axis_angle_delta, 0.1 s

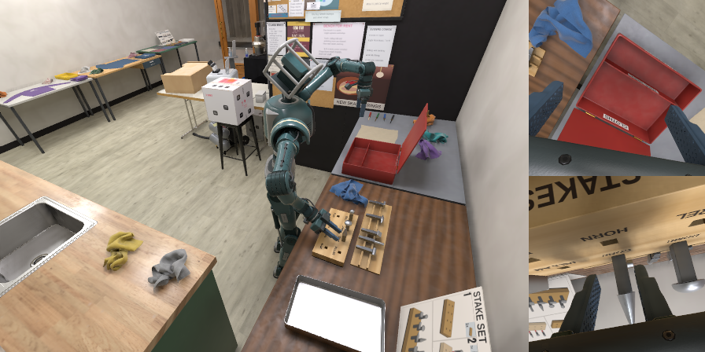R 278 -451 69, 80 -29 -53, 34 94 0, 38. L 403 107 428, 0 0 -100, 0 100 0, 110. Base. Camera 121 -1238 1005, -16 78 -61, 99 14 -7

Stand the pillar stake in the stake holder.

right position: -1.3 -0.3 0.2; rotation: 0.33 0.94 0.01 6.1
left position: 0.0 0.0 0.0; rotation: -0.05 -1.00 -0.06 0.1
